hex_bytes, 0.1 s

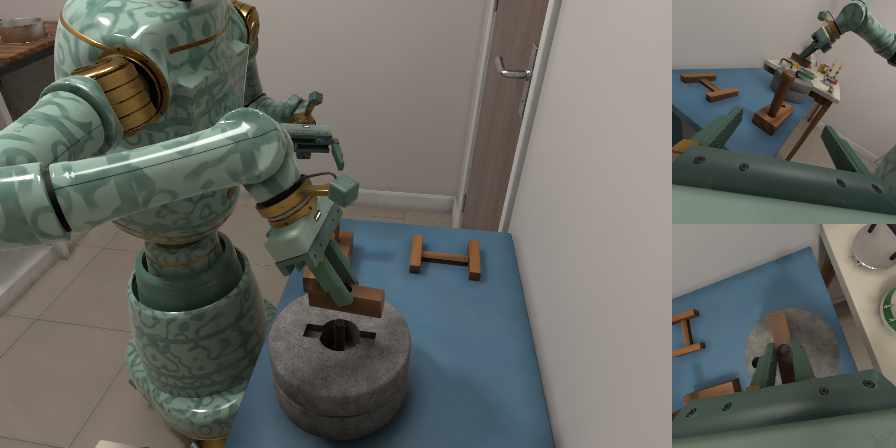R 5 412 447, 48 87 -13, -28 0 -96, 21. L -56 470 896, 22 15 -96, -96 -17 -24, 110. Camera 599, -1 57 82, 100 2 0

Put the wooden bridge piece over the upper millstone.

7C67FF8408247FB7AFFF6800800800800800800000
